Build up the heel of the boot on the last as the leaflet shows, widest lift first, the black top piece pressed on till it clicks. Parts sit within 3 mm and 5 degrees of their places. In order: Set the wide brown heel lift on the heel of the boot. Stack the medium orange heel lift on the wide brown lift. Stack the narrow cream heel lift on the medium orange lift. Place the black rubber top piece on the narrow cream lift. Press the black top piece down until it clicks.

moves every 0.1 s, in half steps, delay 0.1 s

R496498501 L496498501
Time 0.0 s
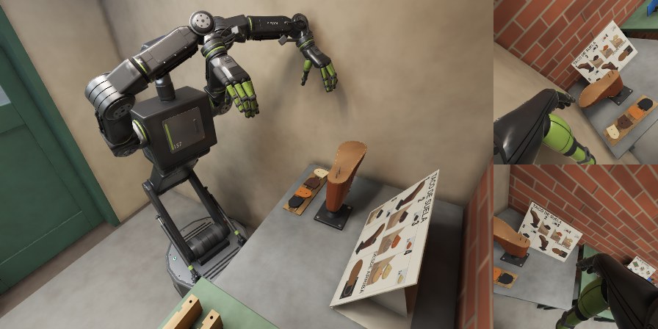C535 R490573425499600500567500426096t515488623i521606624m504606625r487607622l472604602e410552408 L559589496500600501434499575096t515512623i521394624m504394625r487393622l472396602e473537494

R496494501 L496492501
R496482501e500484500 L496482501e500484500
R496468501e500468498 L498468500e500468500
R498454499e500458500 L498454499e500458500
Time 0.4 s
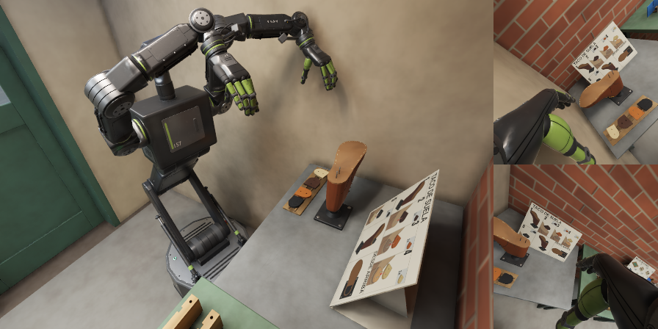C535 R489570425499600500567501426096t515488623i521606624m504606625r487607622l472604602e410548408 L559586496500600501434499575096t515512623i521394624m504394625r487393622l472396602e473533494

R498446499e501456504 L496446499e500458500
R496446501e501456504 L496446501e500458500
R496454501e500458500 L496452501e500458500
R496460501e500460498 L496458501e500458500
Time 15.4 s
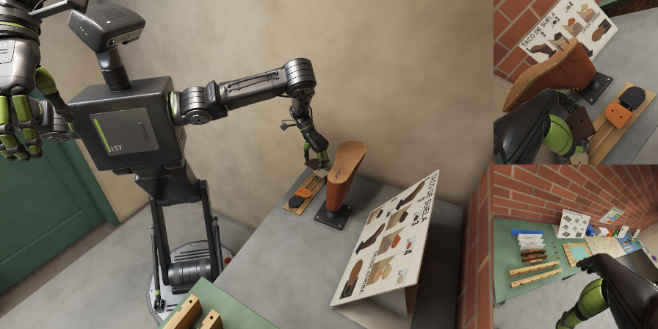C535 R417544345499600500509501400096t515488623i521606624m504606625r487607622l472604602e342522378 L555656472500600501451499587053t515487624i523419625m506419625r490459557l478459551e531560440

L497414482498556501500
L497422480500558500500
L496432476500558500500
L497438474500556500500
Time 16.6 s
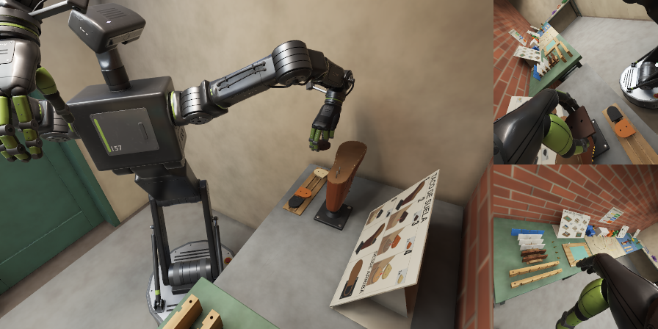C535 R417544344499600501509501400096t515488623i521606624m504606625r487607622l472604602e342522378 L554625450500600500569500572053t515487624i523419625m506419625r490458556l478458551e523546422

L495494460500556500500
L495496460500556500500
L496498462500556500500
L496500462500556500500
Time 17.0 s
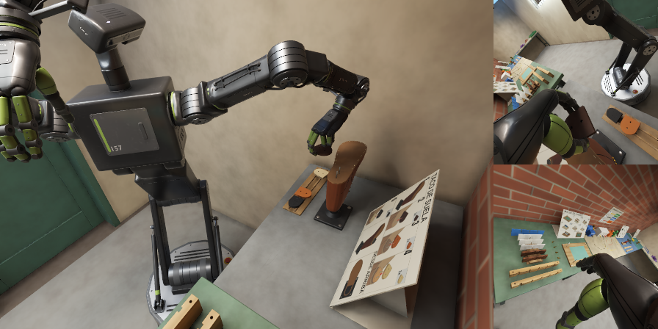C535 R417544344499600501509501400096t515488623i521606624m504606625r487607622l472604602e342522378 L554625441500600500593500537053t515487624i523419625m506419625r490458556l478458551e520545414

L496502464500556500500
L495504466500556500500
L495504466500556500500
L495504466500556500500
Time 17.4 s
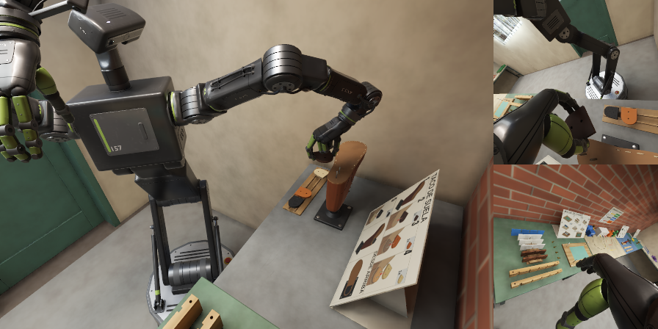C535 R417544344499600501509501400096t515488623i521606624m504606625r487607622l472604602e342522378 L553626433500600500600500495053t515487624i523419625m506419625r490458556l478458551e515545406

L496504468499556498500
L494504471499554498500e475496469
L496504476500546500500
L497502482500536500500
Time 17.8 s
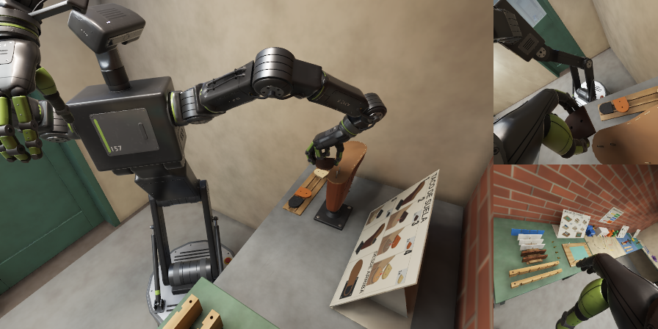C535 R417544344499600501509501400096t515488623i521606624m504606625r487607622l472604602e342522378 L553628426500600500590500457053t515487624i523419625m506419625r490458556l478458551e510544399

L497500488500526500500
L496500493500516500500
L497498497500508500500
hold
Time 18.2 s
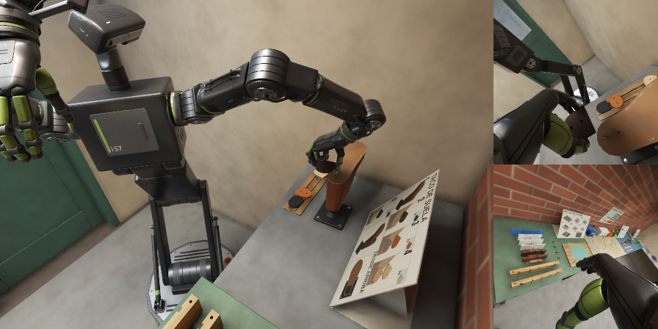C535 R417544344499600501509501400096t515488623i521606624m504606625r487607622l472604602e342522378 L553628424500600500583500445053t515487624i523419625m506419625r490458556l478458551e507544396

hold
hold
L512500507
L528502513500502500500
L540506518
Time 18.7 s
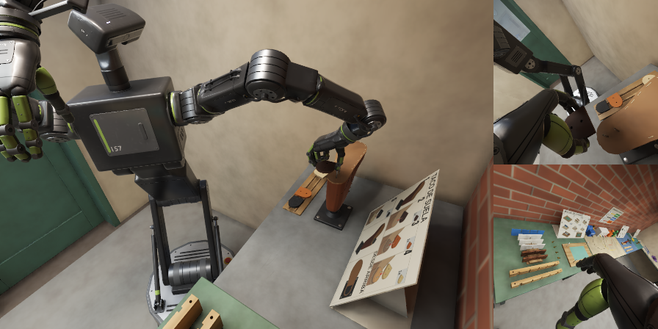C535 R417544344499600501509501400096t515488623i521606624m504606625r487607622l472604602e342522378 L555628424500600500583500444053t515487624i523419625m506419625r490458556l478458551e510546398

L546508519500502500500
L542510518500502500500
L531512515
L513514509500502500500
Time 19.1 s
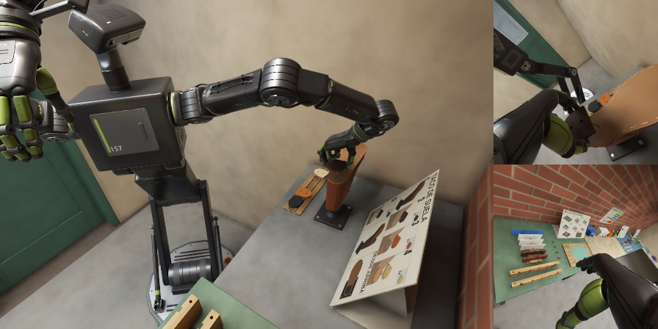C535 R417544345499600501509501400096t515488623i521606624m504606625r487607622l472604602e342522378 L565631428499600501582501443053t515487624i523419625m506419625r490458556l478458551e517553403

L501512504
L498506501
hold
hold
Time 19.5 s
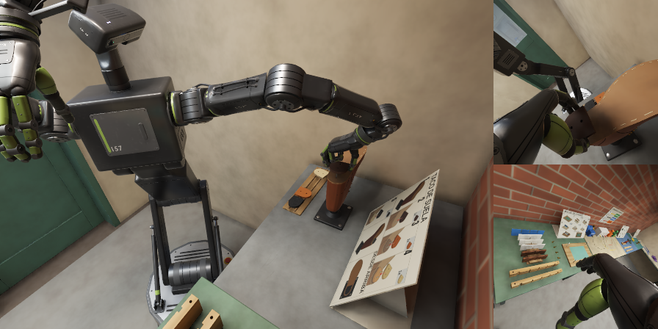C535 R417544344499600501509501400096t515488623i521606624m504606625r487607622l472604602e342522378 L566634428499600501582501442053t515487624i523419625m506419625r490458556l478458551e518555403

hold
L497500503
L497504503
L497506503
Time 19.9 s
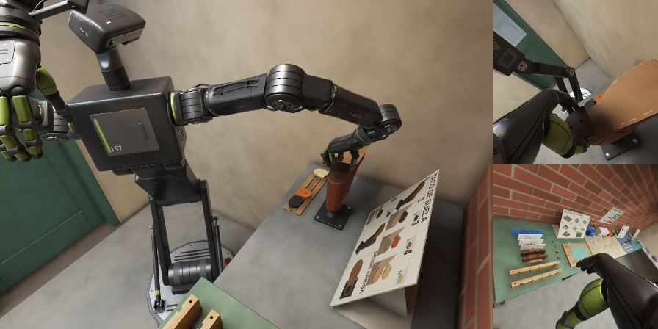C535 R417544345499600501509501400096t515488623i521606624m504606625r487607622l472604602e342522378 L566634428499600501582501442053t515487624i523419625m506419625r490458556l478458551e518555403

L499508502
L499508502
L498510501
L498510501
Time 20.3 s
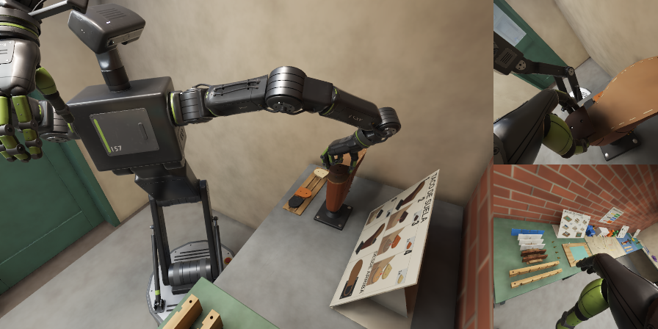C535 R417544345499600501509501400096t515488623i521606624m504606625r487607622l472604602e342522378 L566637429499600501582501442053t515487624i523419625m506419625r490458556l478458551e518556403

L498508501
L498508501
L498508501
L498510501
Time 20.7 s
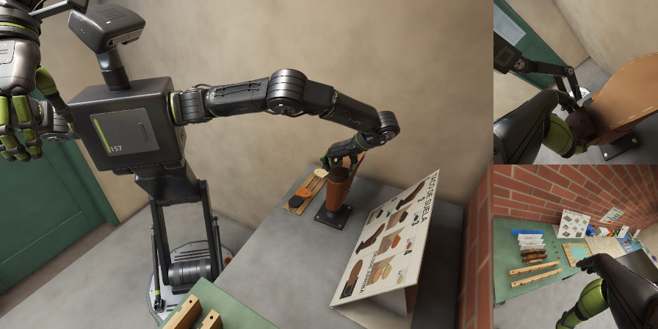C535 R417544345499600501509501400096t515488623i521606624m504606625r487607622l472604602e342522378 L566639428499600501582501442053t515487624i523419625m506419625r490458556l478458551e519558403

L498510501
L498508501
L498508501
L498508501
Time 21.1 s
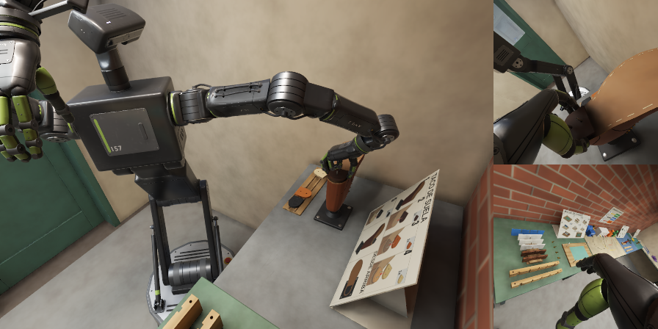C535 R417544345499600501509501400096t515488623i521606624m504606625r487607622l472604602e342522378 L566641428499600501582501442053t515487624i523419625m506419625r490458556l478458551e519559403

L498496501
L498496501
hold
hold
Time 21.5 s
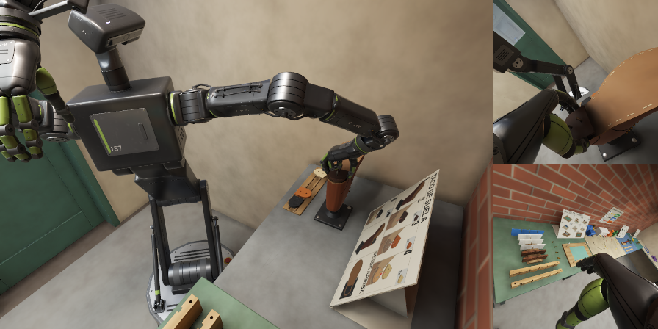C535 R417544345499600501509501400096t515488623i521606624m504606625r487607622l472604602e342522378 L566641428499600501582502442053t515486624i524419625m506419625r490458556l478458551e519559403

hold
hold
Lt502486499i500507500m499509499r500499500
Lt501495500i500503500m500503500
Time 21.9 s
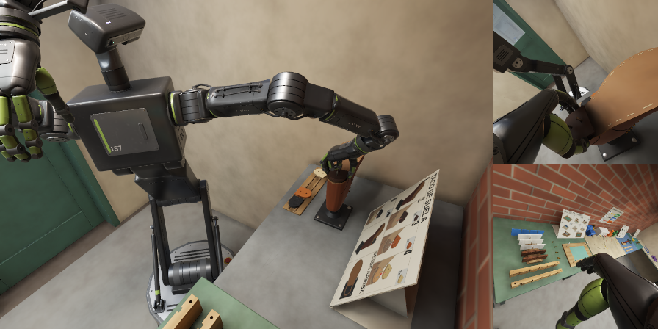C535 R417544345499600501509501400096t515488623i521606624m504606625r487607622l472604602e342522378 L566641428499600501582501442053t516487624i524418626m506418625r490458556l478458551e519559403

Lt500501500i500499500m500499500r500501500
Lt499503500i500497500m500497500r500501500
Lt500504500i500496500m500496500
hold
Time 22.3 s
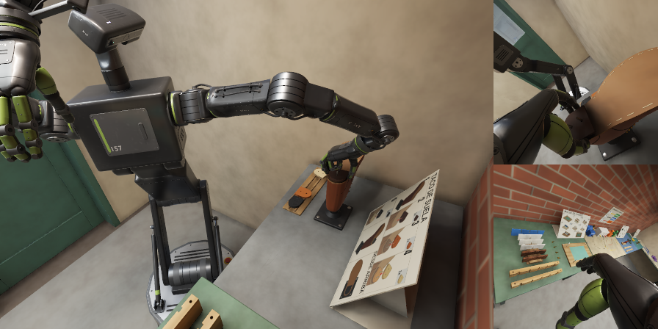C535 R417544344499600501509501400096t515488623i521606624m504606625r487607622l472604602e342522378 L566641428499600501582501442059t515489624i524415626m506415625r490458556l478458551e519559403

Lt500503500i500499500m500499500r500500501l500501501
Lr500501504l501503503
L497494503t500505500i500496500m500496500l500501504
L497476505t500506500i500495500m500495500r500501506l500501503
L495456505500498500500l501501505
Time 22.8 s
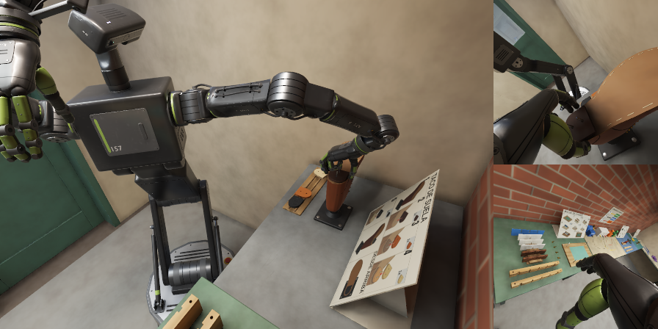C535 R417544345499600501509501400096t515488623i521606624m504606625r487607622l472604602e342522378 L566641428499600501582501442067t515494624i524412626m506412626r490459560l478460554e519558403

L492448508498480501500m500498500r500500504l501501504
L488448516498458501500l501500504
L484456525500448500500r500500502
L479464530500444500500l500500501
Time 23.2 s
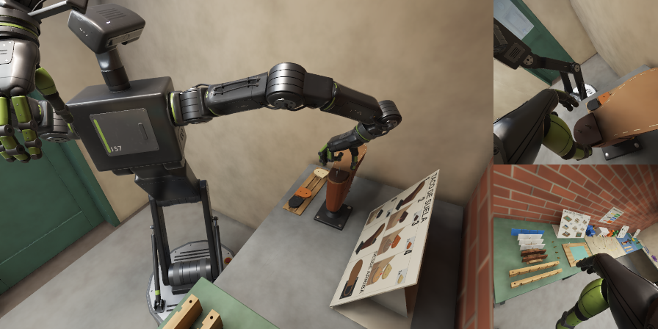C535 R417544344499600501509501400096t515488623i521606624m504606625r487607622l472604602e342522378 L564630430499600500592501460074t515498624i524409626m506409626r490460565l479461559e519552407

L472474536501444502500
L469482539501444502500
L467492540500444500500
L467498540498444501500
